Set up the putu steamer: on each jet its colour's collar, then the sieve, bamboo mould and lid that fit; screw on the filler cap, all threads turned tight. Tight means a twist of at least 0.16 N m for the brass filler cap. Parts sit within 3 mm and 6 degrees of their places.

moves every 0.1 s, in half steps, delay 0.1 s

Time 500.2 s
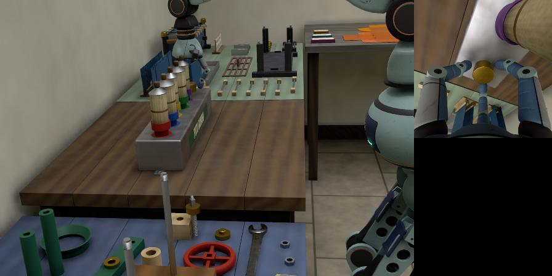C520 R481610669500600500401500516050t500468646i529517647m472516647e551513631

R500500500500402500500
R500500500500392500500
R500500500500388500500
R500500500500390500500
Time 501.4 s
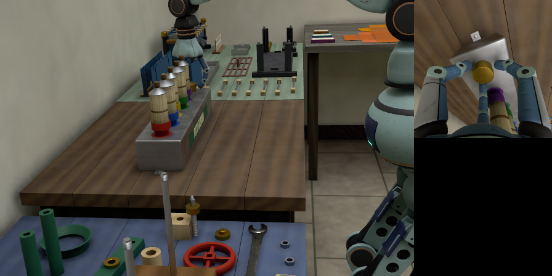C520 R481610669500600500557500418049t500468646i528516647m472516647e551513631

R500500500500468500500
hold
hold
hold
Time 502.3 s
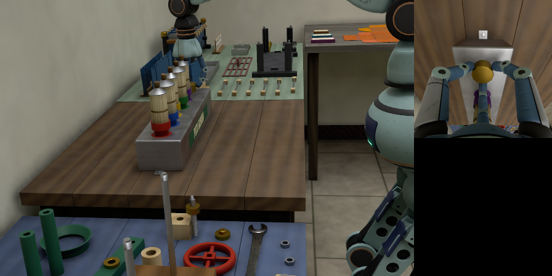C520 R481610669500600500578500438039t500472647i523513647m476514647e551512631

Rt500507498i494497498m507496498
Rt500510497i489494496m511494496
Rt500511497i488493495m512493495
R500500500
R500500500500518500500
R501500498500550500500
R501500498500578500500m511492495
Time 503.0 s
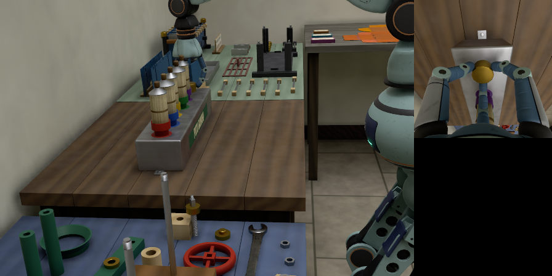C520 R481610669500600500572500430036t500474647i522512647m477514647e551512631

R501500498500600500500
R501500498500610500500
R500500500500610500500
R500500500500612500500
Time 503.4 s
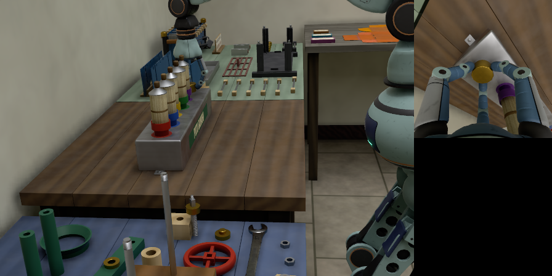C520 R481610669500600501505501400036t500474647i522512647m477513647e551512631

R500500500499610502500
R500500500499610502500
R500500500500612500500
R500500500500612500500
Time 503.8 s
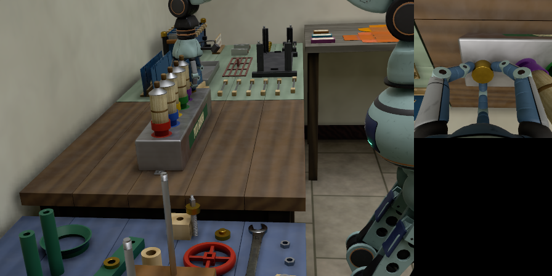C520 R481610669500600500430500429036t500474647i522512647m477513647e551512631

R500500500500612500500
R500500500499604502500
R500500500499594502500
R502500501500566500500
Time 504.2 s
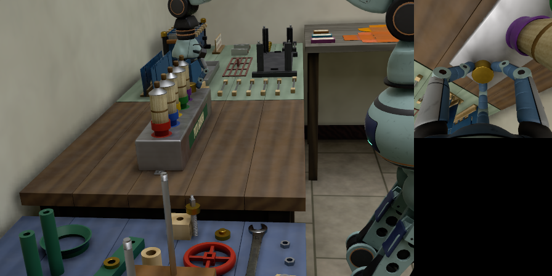C520 R480610669500600500400500501036t500474647i522513647m477514647e551513631

R502500501500530500500
Rt500509496i488494495m510490495
hold
hold
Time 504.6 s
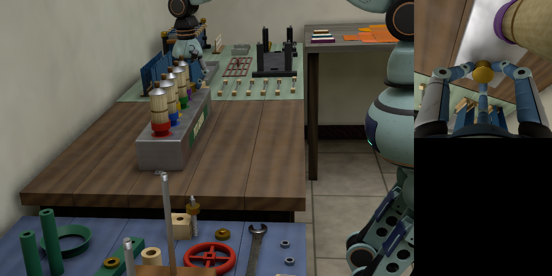C520 R480610669500600500402500522036t500474647i522513647m477514647e551513631

Rt500505499i494497498m505495498
Rt500500501i500499500m501500500
Rt500498500i502501500m498501500
Rt500496500i504502500m497502500
Rt500494499i505502499m495502499
Rt500495500i504502500
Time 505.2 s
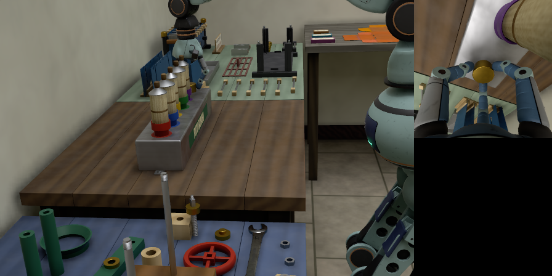C520 R481610669500600500402500522041t500472647i525515647m475515647e551513631

Rm498501500
hold
R500500500500482500500
R499500502500450500500
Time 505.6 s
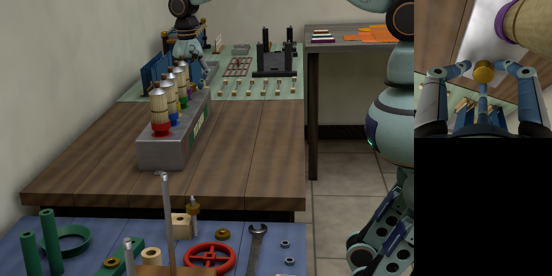C520 R481610669500600500402500522050t500467647i528516647m472517647e551513631

R499500502500422500500
R500500500500402500500
R500500500500390500500
R500500500501388498500
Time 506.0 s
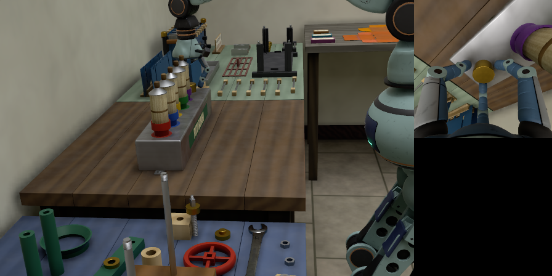C520 R481610669500600500405500469050t500467647i528516647m472517647e551513631

R500500500501390498500
R500500500500390500500
R500500500500388500500
R500500500500388500500
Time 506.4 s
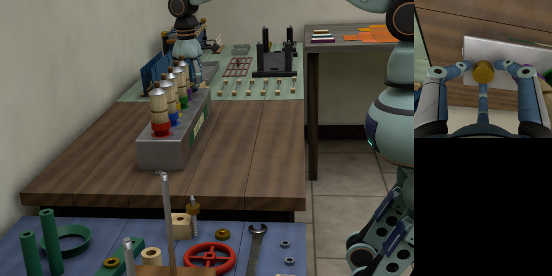C520 R481610669500600500458500409050t500467647i528516647m472517647e551513631

R500500500500388500500
R500500500500388500500
R500500500500396500500
R500500500500408500500
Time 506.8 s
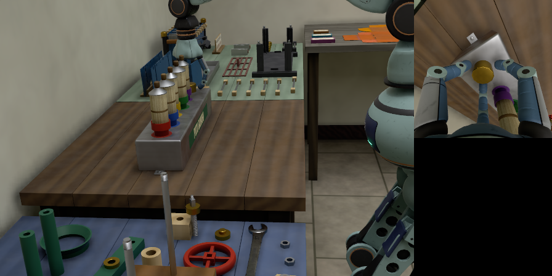C520 R481610669500600500540500408050t500467647i528516647m472517647e551513631

R500500500500436500500
R500500500500470500500
hold
hold
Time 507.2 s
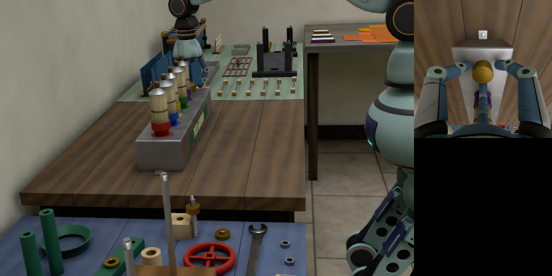C520 R481610669500600500578500438050t500467647i528516647m472517647e551513631

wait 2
Rt500511500i490494500m510494500
Rt500503499i496498499m504497499
Rt500504500i496498500m504498500
R501500498t500501499i499499499m502499499
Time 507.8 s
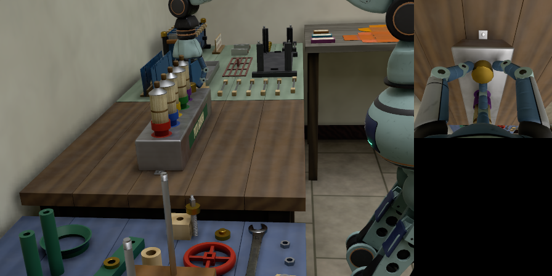C520 R481610669500600500578500438039t500473647i523513647m476514647e551513631

Rt500506499i494497498m506496498
Rt500509497i490494496m510494496
R500500500t500510497i490494496m511494496
Rt500508498i492496498m508495497
R500500500500518500500
R501500498500550500500i492496497
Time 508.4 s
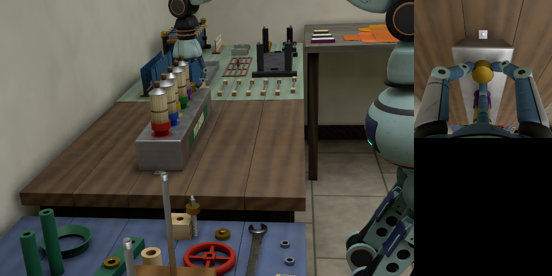C520 R481610669500600500578500438037t500473647i522513646m477514646e551513631

R501500498500580500500m508494497
R501500498500598500500
R500500500500608500500t500508497i491495497m509494497
R500500500500610500500t500509496i490495496m510493496
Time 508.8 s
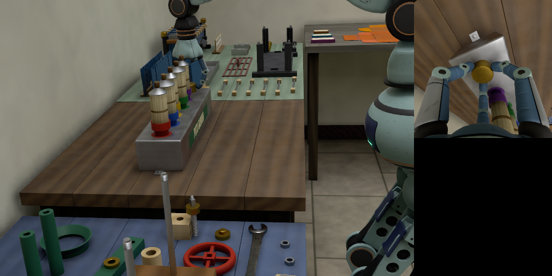C520 R481610669500600500536500407037t500473647i522513646m477514647e551512631

R500500500500610500500t500510496i489494495m512492495
R500500500500612500500
R500500500500614500500t500508497i491495496m510493496
R501500498500614500500i491497497m507492497
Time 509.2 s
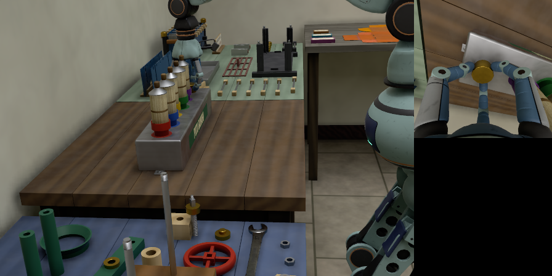C520 R480610669500600500456500410037t500474646i523511646m478515647e551513631

R500500500500612500500i488500497m506488496
R500500500499612502500t500509497i486502496m506484495
R500500500499606502500m506483495
R501500503500596500500i487502496m506483495
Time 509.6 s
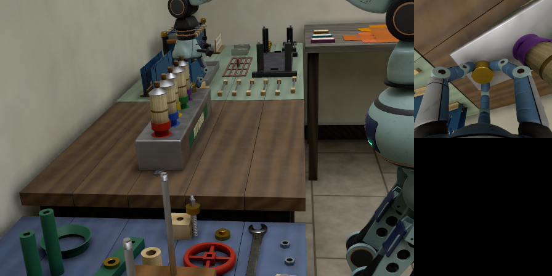C520 R480610668500600500404500472036t500474646i523509646m480518647e551513631

R501502503500570500500t500510497m506482495
R502502501500532500500
hold
hold
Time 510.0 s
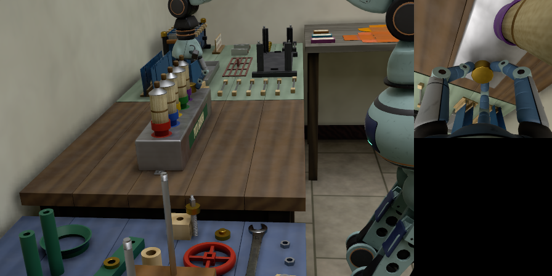C520 R480610669500600500402500521036t500474646i522511646m478516647e551513631

Ri486501497
Rt500504499i493500499m505494498
R501502503t500499500i500499500m501500500
Rt500498500i502501500m498501500
Rt500496500i503502500m496502500
Rt500494500i504504500m495501500
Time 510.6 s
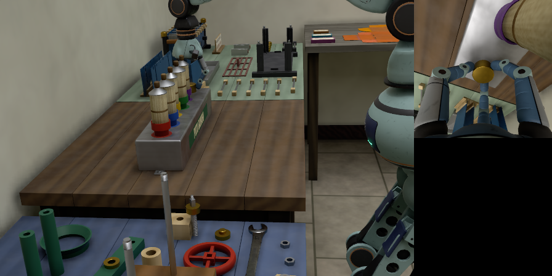C520 R481610669500600500402500521039t500473647i525511647m477517647e551513631

Rt500495500i503505500
Rm497499500
Ri501502500
R500500500500476500500
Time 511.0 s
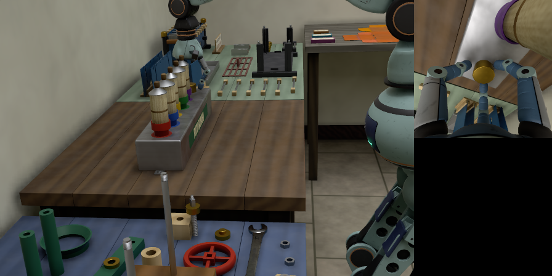C520 R481610669500600500402500522049t500468647i528516647m473517647e551513631

R500500500500434500500
R499498502500404500500
R499498502500396500500
R500500500500416500500
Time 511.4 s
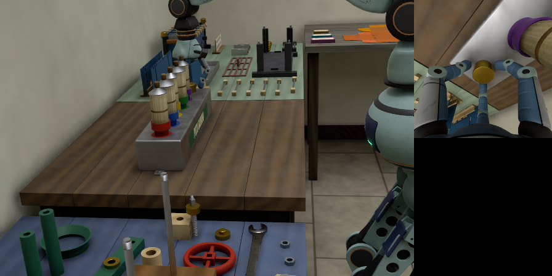C520 R481610669500600500402500480050t500467647i528516647m472516647e551513632

R500500500500458500500
R500500500
hold
hold
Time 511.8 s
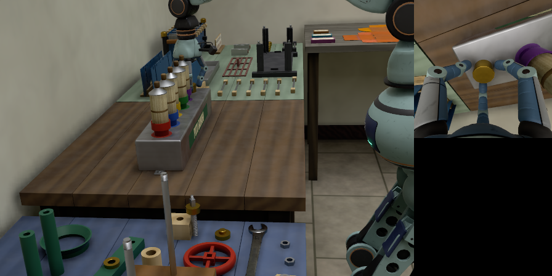C520 R481610669500600500416500445050t500467647i528516647m472516647e551513632

hold
Rt500506500i495497500m506496500
Rt500502500i498498500m503498499
R501500498t500508498i489494497m511494496
Rt500505500i495497500m505497500
Ri499500500m499500500
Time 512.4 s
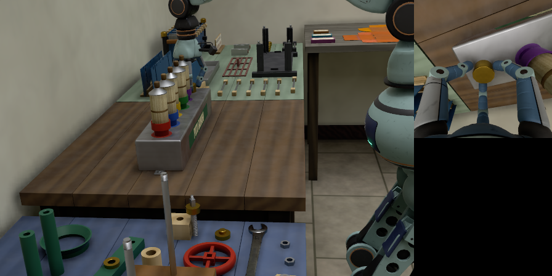C520 R481610669500600500416500445041t500471646i525514646m476514646e551513632

R500500500t500501500i496498499m504498499
Rt500509496i486492494m514493494
Rt500516492i478487488m523487488
R500500500500504500500t500517492i476486487m525487487
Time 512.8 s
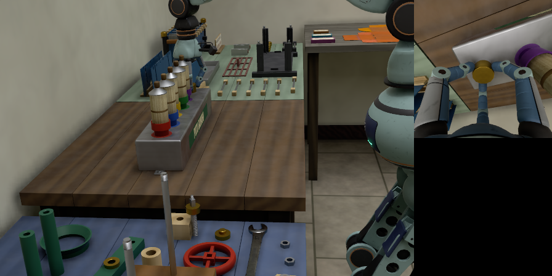C520 R481610669500600500416500445037t500474646i523513646m477513646e551513631

R501500498500526500500
R499500497500546500500
R499500497500536500500i476489488m522486488
Ri474492488m520484488
